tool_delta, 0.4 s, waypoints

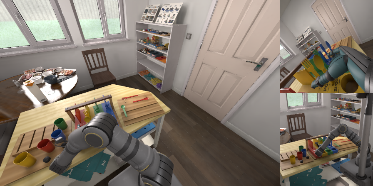R -320 528 355, -39 14 91, 92 -3 39, 60, tips 12 -10 103, 13 89 104, 5 37 63. Base. Head -33 39. Camera 660, 0 63 77, 100 0 0

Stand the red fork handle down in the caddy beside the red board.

R512502502500499499473t500519489i500480488m500500500 B500500500
